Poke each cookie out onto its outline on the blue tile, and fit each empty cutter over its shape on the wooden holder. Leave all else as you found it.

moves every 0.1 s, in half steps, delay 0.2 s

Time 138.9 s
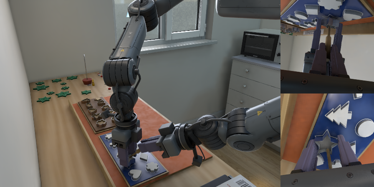C522 R482616395501600500546499589043e498508455 L493598389421547539456500410011e590516324

L493508504
hold
hold
L500500498
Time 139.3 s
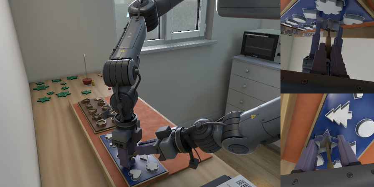C522 R482616395501600500546499589043e498508455 L491602390421546539456500410011e588518327

hold
L505494497
L515484493
R502496498 L524472489e517476476
R500486500 L532462485e524468470
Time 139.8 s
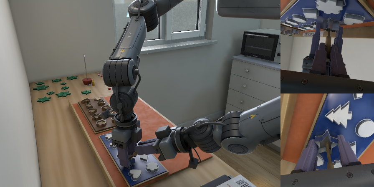C522 R482616395501600500546499589043e498508455 L491601390421547539456500410011e588517326

R495474507 L530468485500500498500
R492464520 L520484490496502493500
R480470549 L511494496496502489500
R467486583 L509496496495500487500
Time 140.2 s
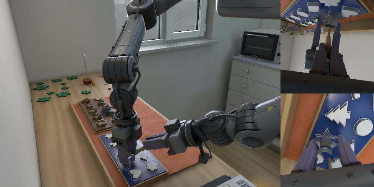C522 R482614395500600500546500589043e496506457 L497595387421547539456499410011e593512320

R461498605e452484600 L513496495493500487500
R459500611e459482603 L513496495493500487500
R459500611e469482603 L511494494493500485500
R457502612 L511494494493500485500
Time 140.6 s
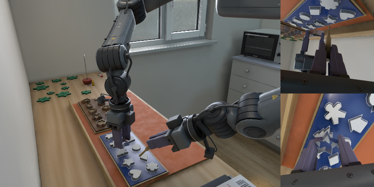C522 R477609408500600500546500589043e486503474 L500593386425555537455500411011e594507318

R457500612 L511494494493500487500
R459500611 L513494495495500487500
R459500611 L511494496495500485500
R459500611 L509492494493500485500
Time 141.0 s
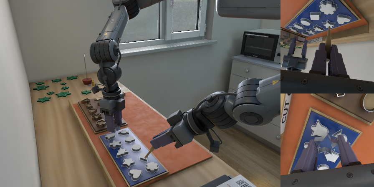C522 R467609433500600500546500589043e480499496 L503592384431564534455499410011e593502316

R457500612e507478580 L509492494493500485500
R457502614e510478574 L507490494493500485500
R457502612e512482567 L505490497493500487500
R457500612e515484562 L503490497493500487500
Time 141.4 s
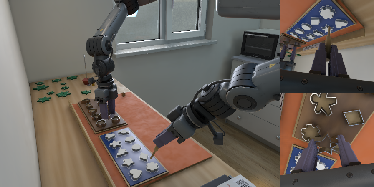C522 R457609462501600500546500589043e481495515 L505590383440574530456500410011e591497315

R457498612e516488556 L502488498493500485500
R457500612e517488550 L500488498493500485500
R459502611e515490542 L498490500493500487500
R458500609e513492534 L498494500496500489500
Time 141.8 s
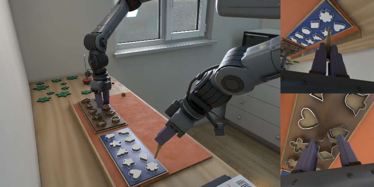C522 R448609484501600500546500589043e484492529 L506588382447580526456500410011e587492315

R460502601 L498494500496500493500
R467506585 L498496498497500497500
R478510560
R487508534
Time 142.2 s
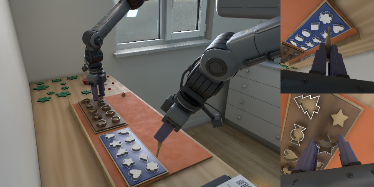C522 R438609511501600500546500589043e487490537 L506586382455586522456500410011e582489317

R495510513
R499512504
R500510500
hold
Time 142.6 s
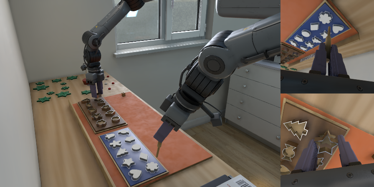C522 R435611520501600500546500589043e488492537 L506586382455587522456500410011e582489317

hold
hold
R500502500
R502506500
R502510500
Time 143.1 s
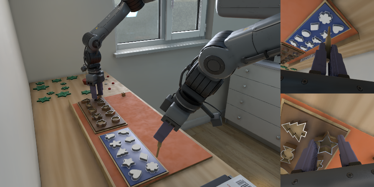C522 R434613520501600500546499589043e487493536 L506586382455587522456500410011e582489317

R502510500
R500510500
R500510500
R500508500
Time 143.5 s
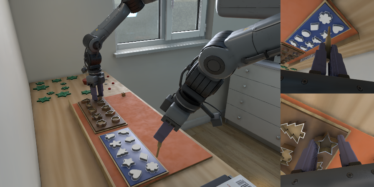C522 R435615520501600500546499589043e487494536 L506586382455587522456500410011e582489317

hold
hold
hold
R500500500500498500510
R500500500500498500508
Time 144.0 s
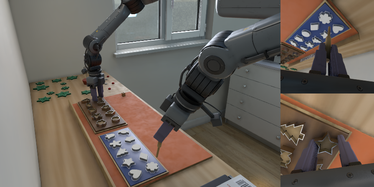C522 R435616520501600500546499589043e487495535 L506586382455587522456500410011e582489317

hold
hold
hold
hold
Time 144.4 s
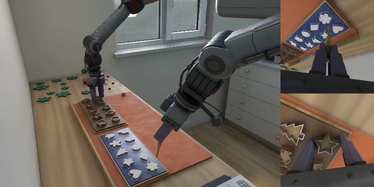C522 R435616520501600500545499589053e487495535 L506586382455587522456500410011e582489317

hold
hold
R500484500 L492498510500498498500
R502466498498502500500 L481498525499496496500e463498520
R510454492498504502500 L462498549499494494500e435500541
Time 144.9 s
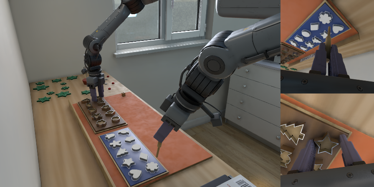C522 R435616520501600500545499589051e487495535 L506586382455587522456500410011e582489317

R528452478499506504500 L447500569496490493500e417508559
R552456456497510507500 L440502581496488493500e410512575
R573462441497512507500 L436504583496488493500e414512584
R583472431497512507500 L437508579496488493500e422516593
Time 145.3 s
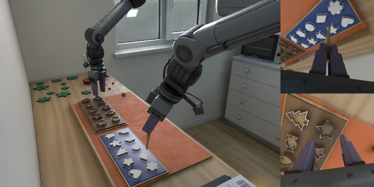C522 R439606516498600499549502587051e490489542 L496586394458589518461500408011e569490326

R585480429495512507500 L437512579498488492500e429518599
R589486430495510507500 L440516581498490490500e437518606
R589490428497510507500 L441516578496490491500e446518612
R587492428497512507500 L449516566497490495500e460514601
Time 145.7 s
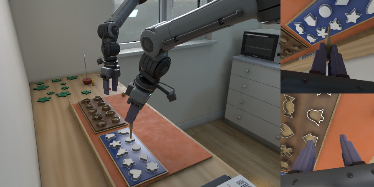C522 R458600501491600497556507582051e495485551 L482588412463592513470501405011e551493346

R585494430495512507500 L460516552497492497500
R575496441497510505500 L474510532
R557498453498508502500e482512473 L487504515500498498500
R536498468498504502500e485504479
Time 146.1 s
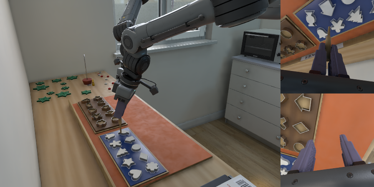C522 R475598487486599496562512578051e495486550 L473591425467594509475500403011e542497369

R517498484498502502500
L500500500
R502502500
hold
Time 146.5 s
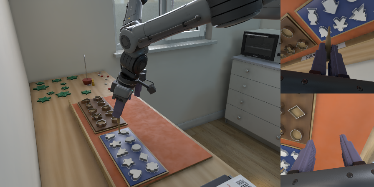C522 R483597480483598496565514575051e492488546 L471592427467594508476500403011e541497372

hold
R500500500 B500499499
B499494492
B497484479
B494472463
B492462450
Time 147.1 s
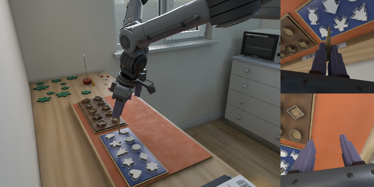C522 R484598481483598496566514574051e493488548 L470592429467594508475500403011e540497374

B490455440
B488450434
B487448431
B488449433
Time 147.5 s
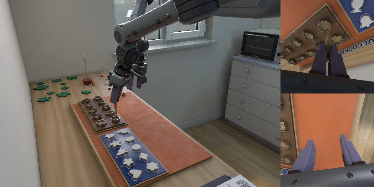C522 R485598513483598498576514564051e504488578 L464592463469594513462500408011e526497398

B489453437
L500500498 B491459445
B493468456
B495478470
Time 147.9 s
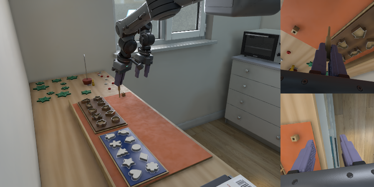C522 R496598559483598502587514547051e527488618 L465592514472594519443500418011e511497438

B497489485
hold
hold
hold
